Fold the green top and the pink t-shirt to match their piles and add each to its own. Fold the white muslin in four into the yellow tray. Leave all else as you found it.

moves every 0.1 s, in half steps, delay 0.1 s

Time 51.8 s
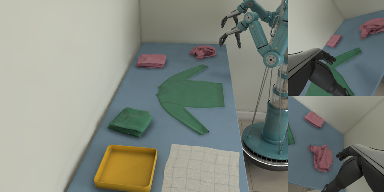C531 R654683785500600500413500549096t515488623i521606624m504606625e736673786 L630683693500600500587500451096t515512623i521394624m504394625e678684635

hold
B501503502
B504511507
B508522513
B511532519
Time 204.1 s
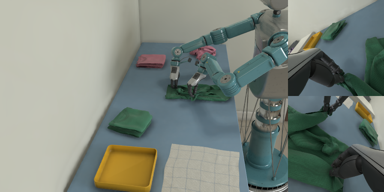C531 R540738663508598519463521409014t515534625i521562626m504562626e609663683 L560727618500600500577500564001t516466625i522450626m508450626e595682563

R500500500500500500500t500490499i500508499m500507499
Rt500497500i500501500m500502500
Rt500501500
hold
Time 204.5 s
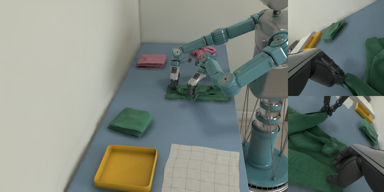C531 R540738663508598519463521409031t515524624i521570625m504569625e609663682 L560727618500600500577500564001t516466625i522450626m508450626e595682563

hold
R496492499t500495500i500506500m500505500e497506539 L502498501
R496482499497502500500t500493500i500507500m500507500e498508570 L500494503500502500500
R497474500497504500500e499502568 L498492506
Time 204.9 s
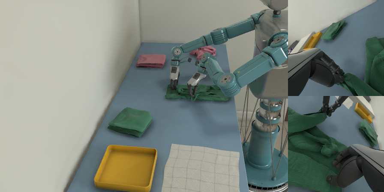C531 R539736663508598519463520409037t515521624i521573626m504573626e608664689 L560727618500600500577500564001t516466625i522450626m508450626e595682563

R496470499496504502500e500494551 L499490507500504500500
R497466503495508503500e499494558 L500486510500506500500
R500462510493512502500e503492569 L499480514500510500500
R507464526493512502500e510492580 L498478519500510500500e488482508
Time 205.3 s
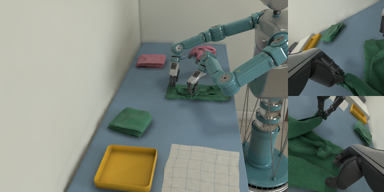C531 R539729664507599515457517411043t515518624i521576626m504576626e609663702 L560724620500600500580500560001t516466625i522450626m508450626e594681564

R513472538493512502500 L499478520500510500500
R515474548495514503500 L498478522500510500500
R517478552495514503500 L498482524500510500500
R516482554493514502500 L497482526500510500500
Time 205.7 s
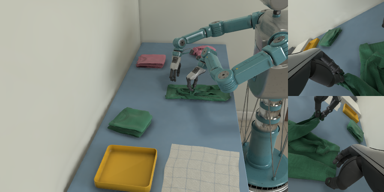C531 R542724673506599511448512415043t515518624i521576626m504576626e613661719 L560719625500600500584500554001t516466625i522450626m508450626e592678566

R519486553493514502500 L497484529500512500500
R521488553495516503500 L497486539500516500500
R523490552495516503500 L495488547500522500500
R522492549495516503500e536492557 L495492555500524500500
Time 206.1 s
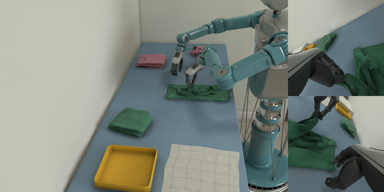C531 R547721685504600505438507422043t515518624i521576626m504576626e620661733 L559716634500600500591500542001t516466625i522450626m508450626e591676571

R522492543495516503500 L493494556500524500500
R521492540495516503500 L492494558500524500500
R521496538495514503500 L492494558500524500500e494482533
R518498538496514505500 L490496557502524501500
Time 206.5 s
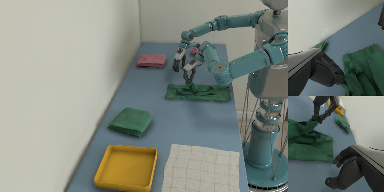C531 R550719692502600502430502428043t515518624i521576626m504576626e627660743 L557715644501600500596500528001t517466625i522450626m508450625e589673579

R515498535497516503500 L489498555502526501500
R512500533499514502500 L487508554500526500500
R509502530497512500500 L484518551500526500500
R509504528498510499500 L482530545502524501500
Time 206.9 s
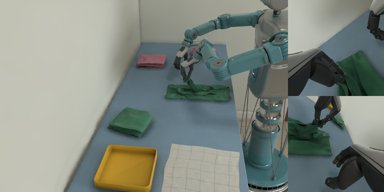C531 R553719699500600500423500436043t515518624i521576626m504576626e633660748 L555717656500600499600500510001t517466625i522449626m508450625e589671585

R507504523500508500500 L483538537502522501500
R506504518500508500500 L485542529500522500500
R505506517500508500500 L482544522500522500500
R503506513500506500500 L482542513502516501500
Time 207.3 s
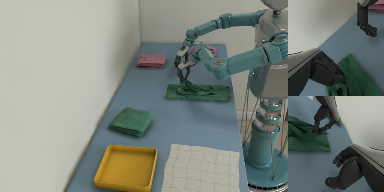C531 R554720703500600500420500441043t515518624i521576626m504576626e636660750 L551725662500600499600500493001t518466625i522449626m508450625e591673589

R501504508500504500500 L485542506502510501500e504508501
R501504506 L487536503502508501500
R499504504 L489532501500506500500
R500504503500502500500 L492528501500504500500
